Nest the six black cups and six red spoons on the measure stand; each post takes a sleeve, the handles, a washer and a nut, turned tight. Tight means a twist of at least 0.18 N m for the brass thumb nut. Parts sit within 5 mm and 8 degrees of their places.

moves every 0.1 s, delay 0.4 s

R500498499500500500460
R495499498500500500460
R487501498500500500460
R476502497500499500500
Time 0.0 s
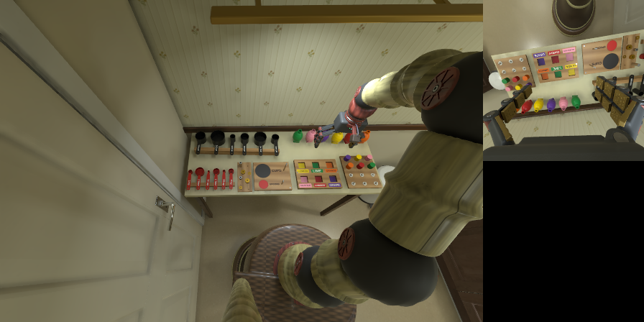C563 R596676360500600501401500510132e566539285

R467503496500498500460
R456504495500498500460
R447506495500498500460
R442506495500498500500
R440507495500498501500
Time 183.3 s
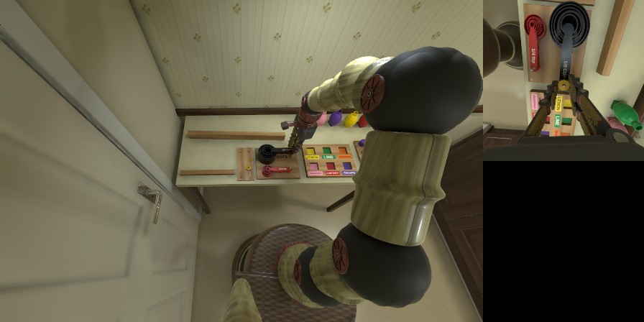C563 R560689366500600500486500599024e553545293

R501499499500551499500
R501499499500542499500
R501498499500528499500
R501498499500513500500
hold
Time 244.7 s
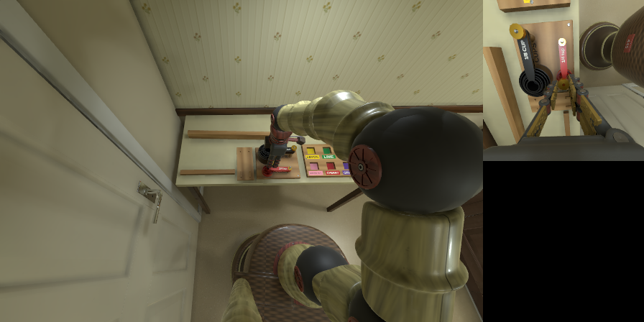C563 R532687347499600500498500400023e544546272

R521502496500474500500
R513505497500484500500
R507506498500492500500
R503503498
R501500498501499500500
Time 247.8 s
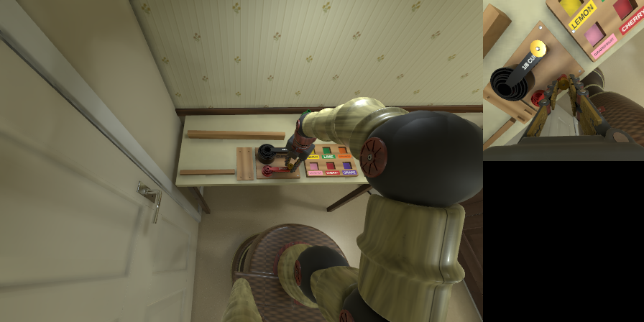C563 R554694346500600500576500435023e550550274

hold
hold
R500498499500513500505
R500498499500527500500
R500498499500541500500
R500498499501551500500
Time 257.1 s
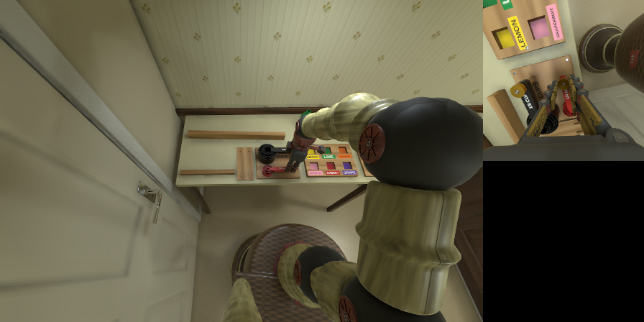C563 R555697346500600500481500402023e550549278

R502498498500556499500
R502498497500556499500
R501498497500556499500
R501498497500557499500
R501498497500557499500
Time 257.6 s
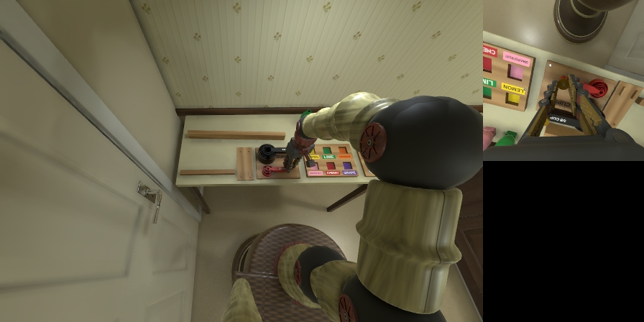C563 R555697346500600500403500475023e551549278

R500498497500556499500
R500498497500556500500
R500499497500556500500
R500499497500556500500
R499499497500556500500
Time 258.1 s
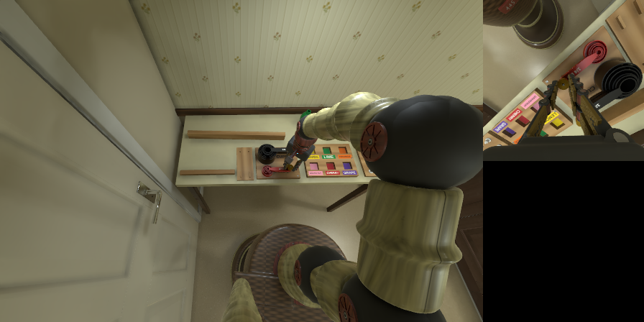C563 R555697346500600500429500570023e551548278

R499499497500556500500
R499499497500556499500
R498499498500556499500
R498499498500555500500
R499499498500546500500
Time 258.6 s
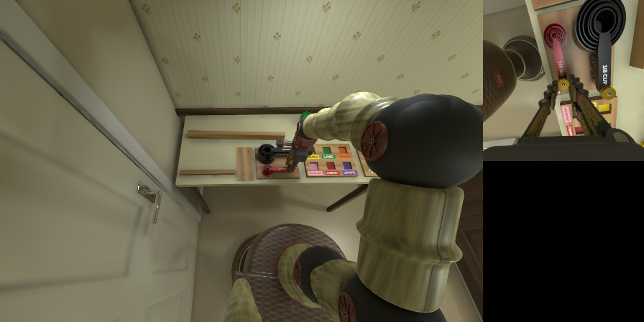C563 R555697346500600500523500597023e551548278

R499499499500535500500
R499499499500520500500
Re498519480
Re498519480
Re498519480
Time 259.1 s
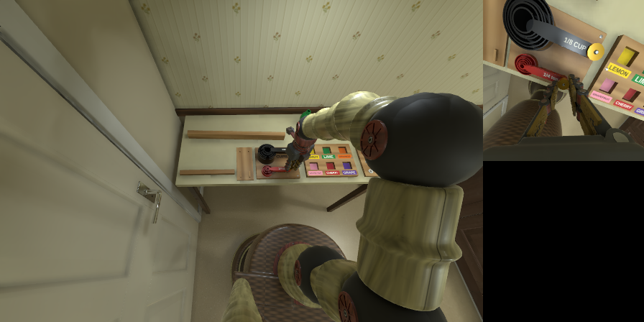C563 R555697346500600500593500536023e550548279

hold
hold
R499498499500500500511
hold
hold
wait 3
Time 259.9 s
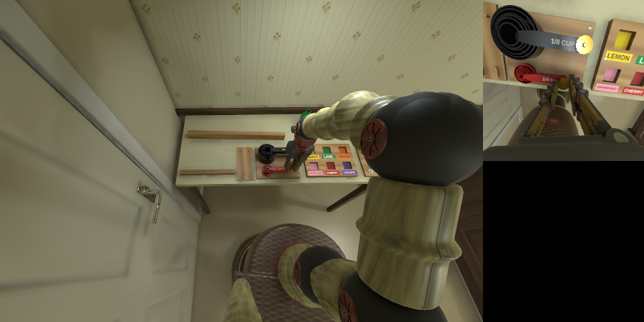C563 R555697346500600500598500519023e550548279

hold
hold
hold
hold
R501499499501498500500
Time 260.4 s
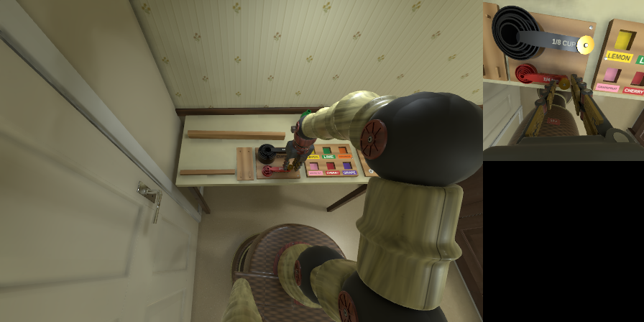C563 R555697346500600500598500519035e551548279

R501499499501487500500
R501499498500473500500
R502498498499459500500
R502498499499450501500
R502499499500445501500
R502499499500444501500
R501498499500444501500
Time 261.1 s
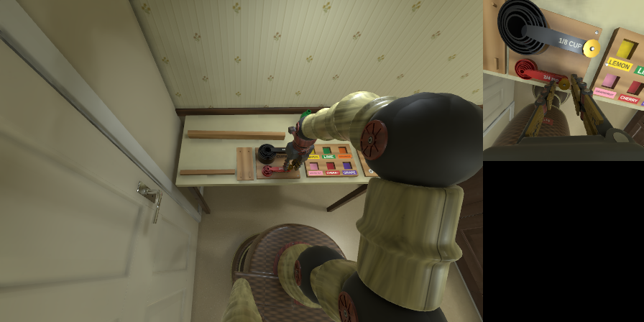C563 R555697346501600500593499537035e550548279

R501498500500444501500
R501498500500444501500
R501499499500444500500
R501499499500444500500
R501499499500444501500
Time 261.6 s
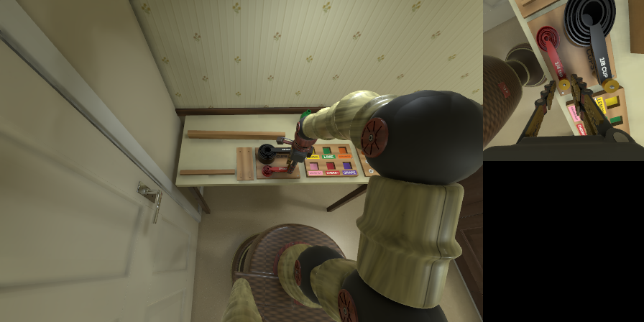C563 R555697346500600500521500598035e551547279

R501498500500444501500
R501498500500444500500e500504501
R500499499500444500500
R500499499499444501500
R501498500499444501500
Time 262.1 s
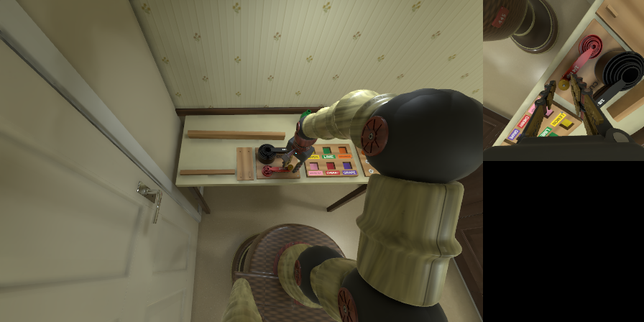C563 R555697346500600500435500576035e551547279

R501499500500444500500
R500499499500444500500
R500498498500444501500
R500498498500444501500
R500499499500444501500
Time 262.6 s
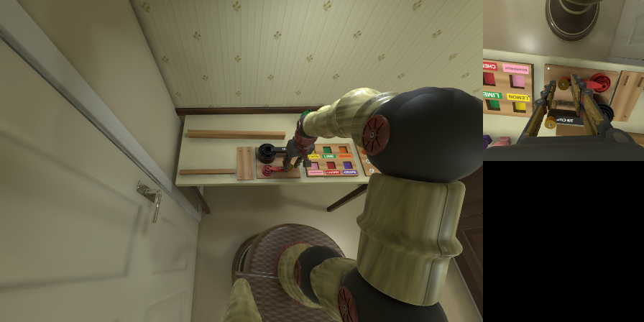C563 R555696346500600499404500474035e551547280

R500499499500444501500
R501499499500444500500
R501498498500444500500
R500498498500444501500
R501498498500444501500
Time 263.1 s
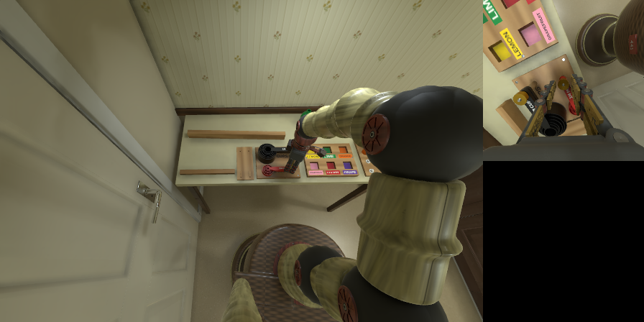C563 R555696346500600500463500407035e551546280

R501499498500445501485
R501499499500453500500
R501499499500465500500
R501498499500481500500
R501498499500495500500
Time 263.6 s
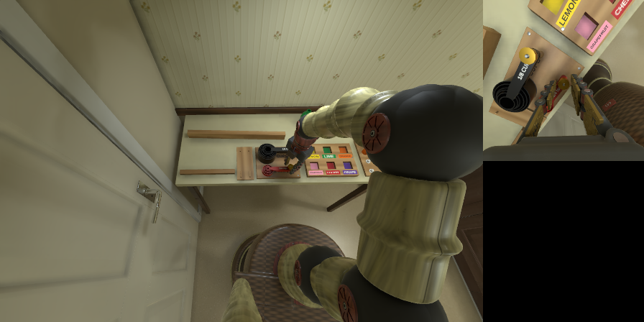C563 R555696346500600500568500427035e551546280

R500498499500512500500
R500498499500527500500
R500498499501541500494
R500498500501551500500
R500498500500555500500
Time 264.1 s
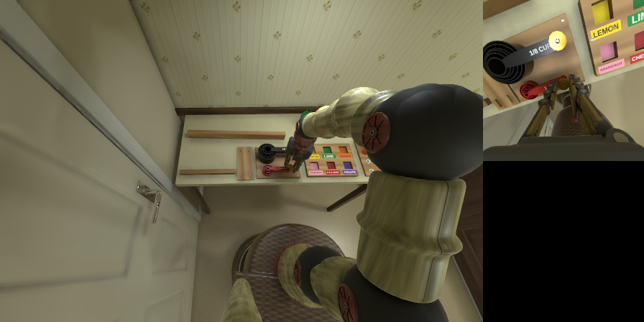C563 R555696346501600500596499470025e550546280

R501498500500556500500
R501498500500556499500
R501498499500556499500
R501498499500556500500
R501498499501556500500
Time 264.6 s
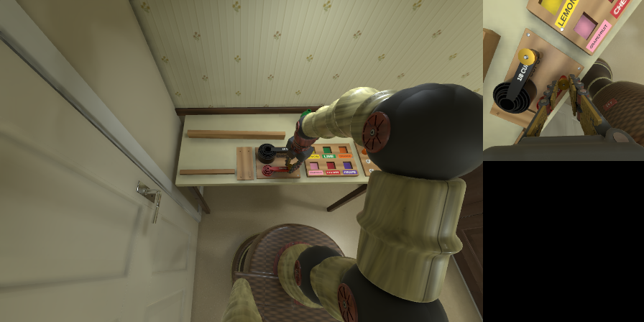C563 R555696346500600500558500419024e550546280

R501498499501556499500
R501498499500556499500
R501498499500556500500
R501498499501557500500
R501498498501557500500
